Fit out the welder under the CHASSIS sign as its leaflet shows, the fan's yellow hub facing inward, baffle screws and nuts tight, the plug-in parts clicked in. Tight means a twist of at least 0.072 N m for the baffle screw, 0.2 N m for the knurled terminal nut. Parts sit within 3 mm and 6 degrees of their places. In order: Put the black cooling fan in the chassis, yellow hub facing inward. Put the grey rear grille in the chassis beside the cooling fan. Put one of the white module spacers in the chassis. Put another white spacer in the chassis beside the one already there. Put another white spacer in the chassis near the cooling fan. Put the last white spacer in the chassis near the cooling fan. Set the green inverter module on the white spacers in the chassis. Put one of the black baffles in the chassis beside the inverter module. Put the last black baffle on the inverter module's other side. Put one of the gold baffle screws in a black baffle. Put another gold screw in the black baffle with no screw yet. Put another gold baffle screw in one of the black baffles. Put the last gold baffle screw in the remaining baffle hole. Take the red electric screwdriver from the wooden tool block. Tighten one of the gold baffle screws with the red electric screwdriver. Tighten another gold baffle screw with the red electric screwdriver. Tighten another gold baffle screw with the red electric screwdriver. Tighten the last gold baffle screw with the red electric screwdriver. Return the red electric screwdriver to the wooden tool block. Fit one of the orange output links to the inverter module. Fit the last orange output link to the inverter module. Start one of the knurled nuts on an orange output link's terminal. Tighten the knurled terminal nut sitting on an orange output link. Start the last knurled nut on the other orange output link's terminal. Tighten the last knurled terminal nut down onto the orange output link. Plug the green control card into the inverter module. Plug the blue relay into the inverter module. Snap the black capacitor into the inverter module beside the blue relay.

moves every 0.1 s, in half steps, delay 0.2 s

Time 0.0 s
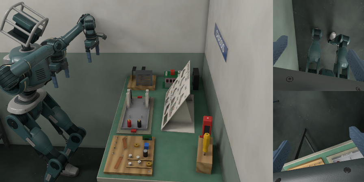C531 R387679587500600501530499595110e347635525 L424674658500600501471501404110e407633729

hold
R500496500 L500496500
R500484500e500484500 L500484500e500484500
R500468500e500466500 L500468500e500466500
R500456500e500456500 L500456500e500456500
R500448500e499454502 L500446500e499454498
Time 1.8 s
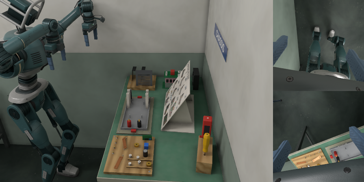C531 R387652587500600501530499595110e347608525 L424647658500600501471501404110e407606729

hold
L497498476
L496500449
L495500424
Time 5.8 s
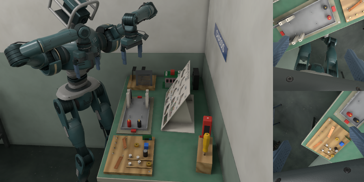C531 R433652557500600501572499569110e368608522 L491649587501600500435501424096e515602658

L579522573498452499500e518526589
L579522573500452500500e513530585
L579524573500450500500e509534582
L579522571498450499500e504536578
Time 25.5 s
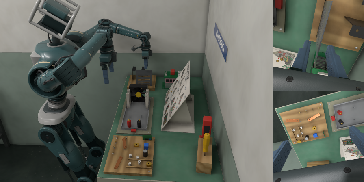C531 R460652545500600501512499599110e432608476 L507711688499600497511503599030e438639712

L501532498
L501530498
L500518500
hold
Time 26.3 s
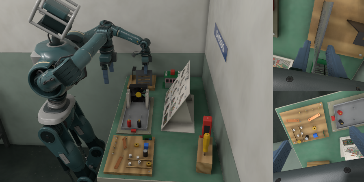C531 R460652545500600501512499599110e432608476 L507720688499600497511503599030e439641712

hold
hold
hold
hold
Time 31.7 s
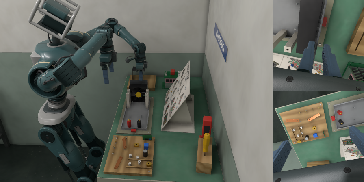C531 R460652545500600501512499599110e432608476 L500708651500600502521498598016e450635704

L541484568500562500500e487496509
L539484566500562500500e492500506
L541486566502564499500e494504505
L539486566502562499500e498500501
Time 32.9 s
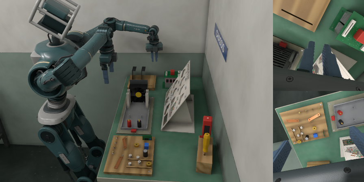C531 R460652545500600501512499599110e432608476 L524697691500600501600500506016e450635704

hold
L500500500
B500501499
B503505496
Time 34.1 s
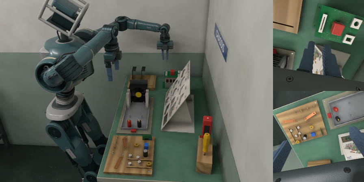C531 R467652552500600501522499598110e432608487 L546697693501600501600499490016e474635712

hold
hold
hold
hold
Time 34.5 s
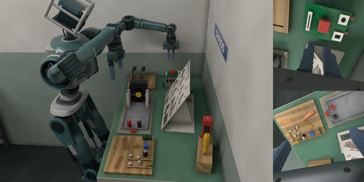C531 R469652554499600501524499597110e432608489 L552697692501600501599499488016e479635713

hold
hold
hold
R503522484500510500460
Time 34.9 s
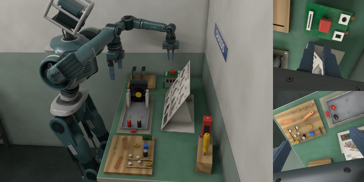C531 R469652554500600501524499597110e432608489 L551697692501600501599499488016e478635713

R507546469500522500460
R512566453500532500460
R514578446500538500460
R513584441500542500460e470542466
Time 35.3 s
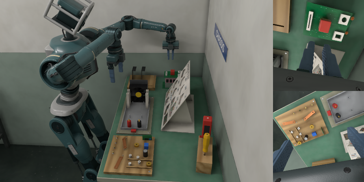C531 R469658549500600501535499594094e429613485 L551696692501600501599499488016e478635713

R513586441500542500460e469540470
R514586439500542500460e470542473
R515584440500542500462
R515584440500542500500
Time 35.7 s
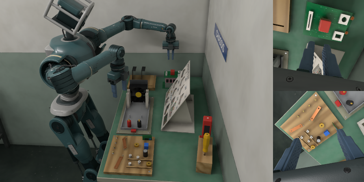C531 R472677537499600501562500579058e423623478 L551696692501600501599499488016e478635713

R513586441498540499500
R513586441499540498500
R514584439501542498500
R514586439500542500500e488528492
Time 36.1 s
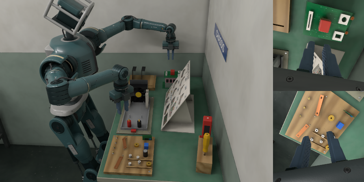C531 R475696524499600501583500556025e419632474 L551696692501600501599499488016e478635713

R515586442500542500500e497522497
R515584442498542499500
R513584441498540499500
R513586441501540498500
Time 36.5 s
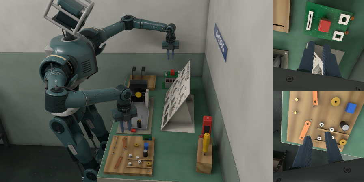C531 R478714511499600501596500527025e417638473 L551697692501600501599499488016e478635713

R514582444501540498500
R511564455500532500500
R508546467500522500500
R505524483499512498500
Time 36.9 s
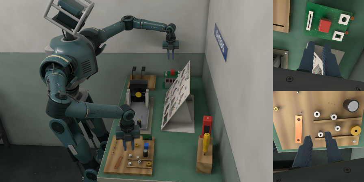C531 R481732498500600501600500497025e419644473 L551696692501600501599499488016e478635713

hold
hold
R500498500500500500500
R500504500
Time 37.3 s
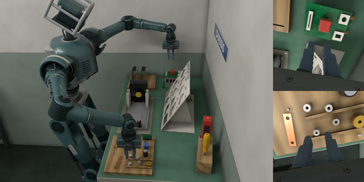C531 R481737495500600501599500490025e419645473 L551696692501600501599499488016e478635713

R497522497
R493542494499500502500
R493548496
R496542499
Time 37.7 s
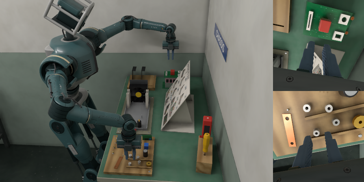C531 R481740495500600501599500489025e420647474 L551696692501600501599499488016e478635713

R498528499e511506505
R498514499e508500502 Le500498500
hold
hold
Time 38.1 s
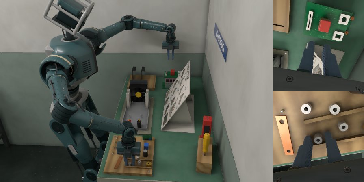C531 R480747494499600501599501489025e423649475 L551696692501600501599499488016e479634713

R502498501
R500500500502500501494
hold
R500500500500500500500
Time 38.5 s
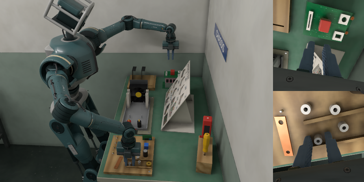C531 R480748494499600501599501489025e423649475 L551696692501600501599499488016e478635713

R500500500500500500494
hold
R500500500500500500495
hold
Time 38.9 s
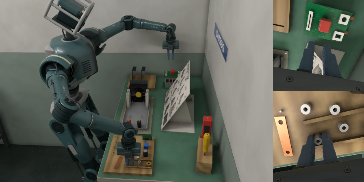C531 R480748494499600501599501489014e423649475 L551696692501600501599499488016e479635713

hold
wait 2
R500478508
R500460523
R501462554
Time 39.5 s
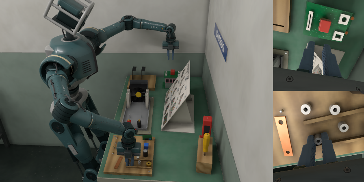C531 R480748494499600501599501490013e422649474 L551696692501600501599499488016e479635713

R500476585
R499482604
R499484610e550492521
R499484610500500500500
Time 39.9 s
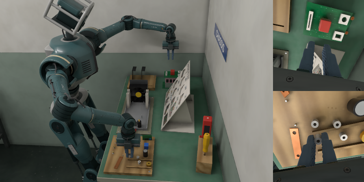C531 R480740508499600501599501489013e426647476 L551696692501600501599499488016e479635713

R499484610
R499486610
R499486610
R499484612501500498500e570498554
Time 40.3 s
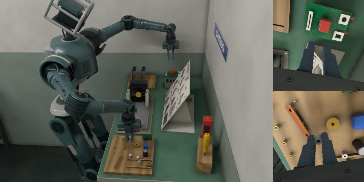C531 R480737532499600501599501489013e439646483 L551696692501600501599499488016e479635713

R497484612
R499484612
R499486610
R499490612
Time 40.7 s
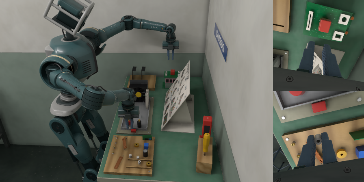C531 R479733556500600501599500489013e454647496 L551696692501600501599499488016e479635713

R499498612502500501500
R499512610
R499522602e540526591
R499530575e526520568
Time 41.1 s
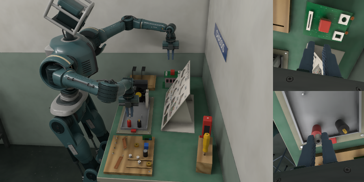C531 R479732580499600501599501490013e466651514 L551696692501600501599499488016e479635713

R499534546
R499522518
hold
hold
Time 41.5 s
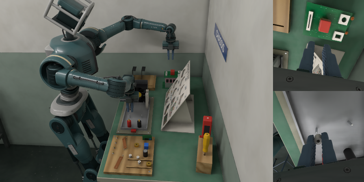C531 R479739594499600501599501490013e470655526 L551697692501600501599499488016e478635713

hold
hold
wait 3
R498510493
R495520490
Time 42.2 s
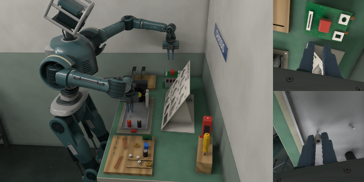C531 R479739594500600501599501490013e470655525 L551696692501600501599499488016e479635713

R494522492
R497518497
R500518500
R500522500
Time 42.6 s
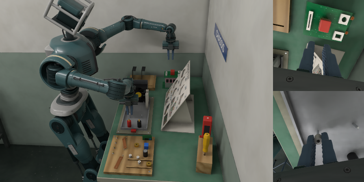C531 R478743593499600501599501490013e469657524 L551696692501600501599499488016e479635713

R502528501
R502528501
R500518500
R501506498
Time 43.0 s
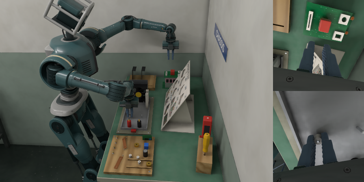C531 R478748593499600501599501490013e469661526 L551696692501600501599499488016e478635713

hold
hold
R500502500498500499510
R500502500498500499505
hold
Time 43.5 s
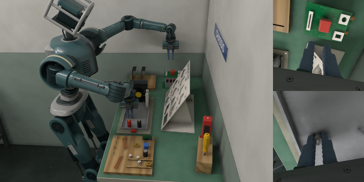C531 R478749593500600501599501490013e469661526 L551696692501600501599499488016e478635713

hold
R500484500
R500458500
R502442486
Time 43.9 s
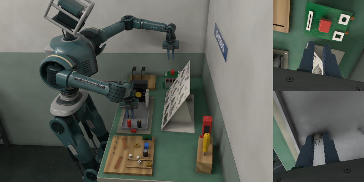C531 R478749593500600500599500490018e469660526 L551696692501600501599499488016e479635713

R500440463
R502448436
R504460409
R504476395
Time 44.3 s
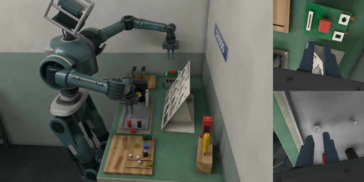C531 R478737588500600501599500490018e467652517 L551696692501600501599499488016e479635713

R503492388e445472409
R504502387500500500510
R504504385
R504504387
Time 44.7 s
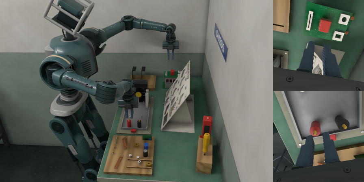C531 R479733565500600501599500490018e455646497 L551697692501600501599499488016e478636713

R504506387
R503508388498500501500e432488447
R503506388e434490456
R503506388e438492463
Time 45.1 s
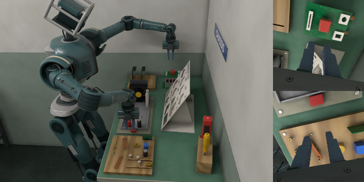C531 R480734540500600501599500490028e440645483 L551696692501600501599499488016e478635713

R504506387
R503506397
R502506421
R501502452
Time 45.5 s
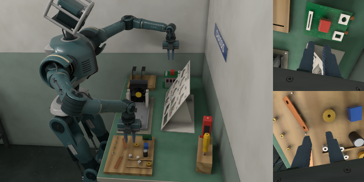C531 R481735516500600501599500490028e427644476 L551696692501600501599499488016e479634713

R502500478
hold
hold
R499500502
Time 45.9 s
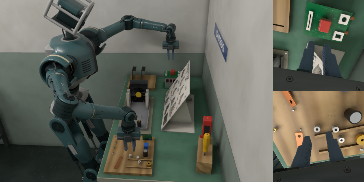C531 R481736507500600501599500490028e424644475 L551696692501600501599499488016e479634713

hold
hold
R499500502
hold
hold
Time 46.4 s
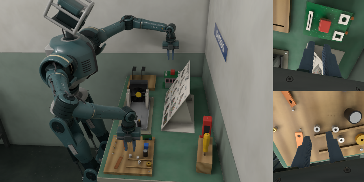C531 R481736507500600500599500490028e424644475 L551696692501600501599499488016e479634713

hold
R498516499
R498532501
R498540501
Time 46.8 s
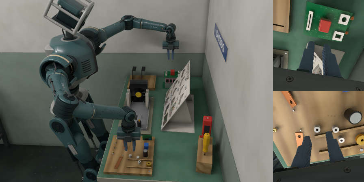C531 R481737508500600500599500490028e424645475 L551696692501600501599499488016e479634713

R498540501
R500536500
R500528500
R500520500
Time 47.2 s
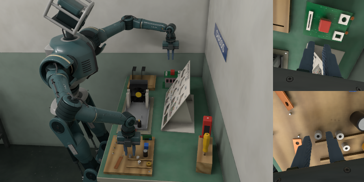C531 R480745508500600500599500490028e427648476 L551696692501600501599499488016e479634713

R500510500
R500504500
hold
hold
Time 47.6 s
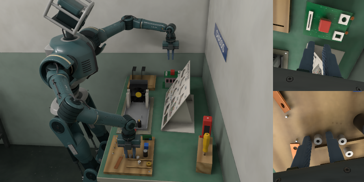C531 R480748508500600500599500490028e427650477 L551696692501600501599499488016e479634713

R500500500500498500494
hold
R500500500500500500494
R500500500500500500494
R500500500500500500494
